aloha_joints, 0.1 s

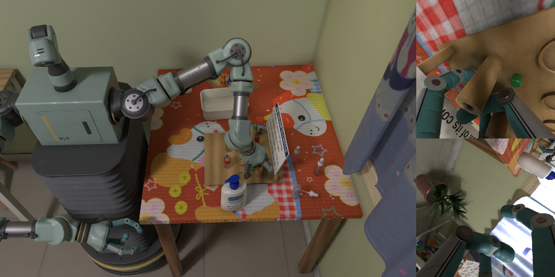R joints 77 15 -107 107 -150 12 -142, 394 203 59, 1 91 -40, 0 40 91, 48, tips 0 29 103, 29 17 147, -30 16 147. L joints 55 121 -100 127 -151 72 -73, 87 659 17, -9 47 -88, 16 -87 -47, 38, tips 0 -29 102, 23 -13 147, -23 -13 147. Torso joints 253. Base. Camera 830 465 1102, -64 -2 -77, 1 100 -3
[0.965, 2.118, -1.740, 2.209, -2.637, 1.256, -1.280, 0.27, 0.000, -0.029, 0.102, 0.023, -0.013, 0.147, -0.023, -0.013, 0.147, 1.347, 0.256, -1.872, 1.861, -2.620, 0.216, -2.485, 0.34, 0.000, 0.029, 0.103, 0.029, 0.017, 0.147, -0.030, 0.016, 0.147, 0.253, 0.000, 0.000, 0.000]

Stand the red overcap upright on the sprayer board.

[0.965, 2.118, -1.740, 2.208, -2.636, 1.255, -1.281, 0.13, 0.000, -0.029, 0.102, 0.016, -0.009, 0.148, -0.016, -0.009, 0.148, 1.347, 0.255, -1.873, 1.860, -2.619, 0.216, -2.485, 0.34, 0.000, 0.028, 0.102, 0.030, 0.017, 0.147, -0.030, 0.017, 0.148, 0.253, 0.000, 0.000, 0.000]
